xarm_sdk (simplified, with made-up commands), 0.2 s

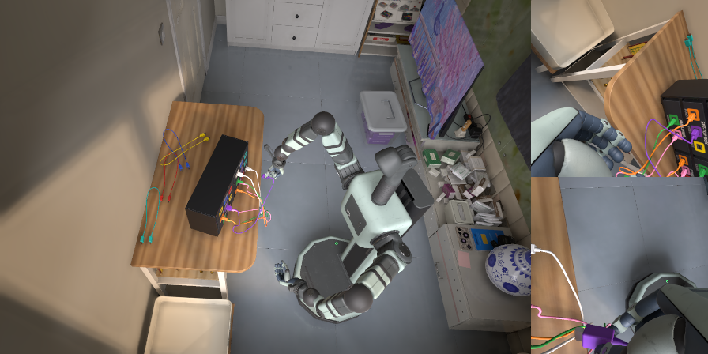R 379 -383 184, 67 8 -74, -72 -15 -67, 2, tips 13 28 105, 14 49 106, 6 38 52, -9 36 47. L 467 63 187, 3 -100 8, -50 5 87, 24, tips 12 -21 104, 18 -58 106, 3 -57 105, -10 -58 102. Base. Camera 759 517 1658, -21 -51 -83, -95 30 5
right.set_servo_cartesian([379.0, -382.6, 184.1, -137.5, -2.5, -80.4])
right.set_gripper_position(25)
right.move_thumb(13.5, 28.2, 104.8)
right.move_index(14.5, 48.6, 105.6)
right.move_middle(5.5, 37.8, 52.5)
right.move_ring(-9.1, 35.9, 46.9)
left.set_servo_cartesian([467.0, 62.6, 187.3, 84.7, -29.6, 4.5])
left.set_gripper_position(249)
left.move_thumb(12.5, -21.4, 104.1)
left.move_index(17.6, -57.9, 105.6)
left.move_middle(3.5, -57.3, 105.1)
left.move_ring(-10.4, -57.8, 102.2)
base.move(0.0, 0.0, 0.0)

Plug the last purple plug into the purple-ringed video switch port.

right.set_servo_cartesian([398.8, -418.5, 172.3, -127.1, -4.8, -86.1])
right.set_gripper_position(6)
right.move_thumb(15.4, 44.2, 99.6)
right.move_index(15.7, 32.9, 99.5)
right.move_middle(5.5, 37.8, 52.4)
right.move_ring(-9.1, 36.0, 46.8)
left.set_servo_cartesian([466.9, 62.2, 187.3, 84.8, -29.6, 4.5])
left.set_gripper_position(248)
left.move_thumb(12.6, -21.1, 104.1)
left.move_index(17.6, -57.8, 105.6)
left.move_middle(3.5, -57.5, 105.1)
base.move(0.3, 0.0, 0.0)
